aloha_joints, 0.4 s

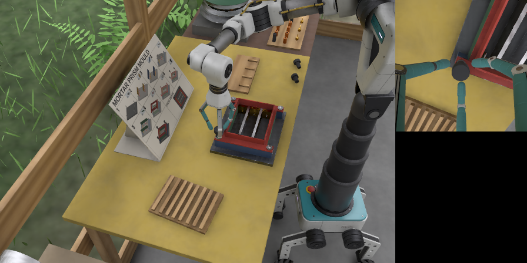R joints 72 14 -74 78 -111 97 86, 536 59 101, 1 0 -100, -90 43 -1, 44, tips 0 -29 200, 25 13 200, -24 14 200. Torso joints 450. Base. Camera 536 1020 1166, 5 -67 -74, -100 -3 -4
[1.248, 0.239, -1.295, 1.355, -1.936, 1.685, 1.497, 0.25, 0.000, -0.029, 0.200, 0.025, 0.013, 0.200, -0.024, 0.014, 0.200, 0.450, 0.000, 0.000, 0.000]

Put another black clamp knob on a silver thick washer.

[1.262, 0.285, -1.274, 1.422, -1.899, 1.703, 1.461, 0.27, 0.000, -0.030, 0.199, 0.027, 0.015, 0.200, -0.027, 0.015, 0.200, 0.450, 0.000, 0.000, 0.000]
